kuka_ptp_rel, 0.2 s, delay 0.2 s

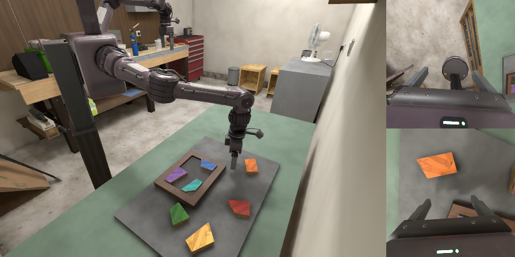R joints 63 79 -75 59 -77 2 -64, 399 -634 76, 0 1 -100, -71 -70 0, 99. L joints 149 16 -131 87 -78 57 145, 496 129 434, 0 0 -100, 0 -100 0, 110. Torso joints 756. Base. Camera -109 -1083 638, 47 71 -53, 83 -55 -1

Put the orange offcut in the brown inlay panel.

R: PTP_REL {A1 5.48, A2 -6.65, A3 -7.27, A4 -11.70, A5 0.48, A6 3.20, A7 -7.93}
L: PTP_REL {A1 -0.15, A2 -0.21, A3 -0.07, A4 -0.26, A5 0.02, A6 0.06, A7 -0.07}
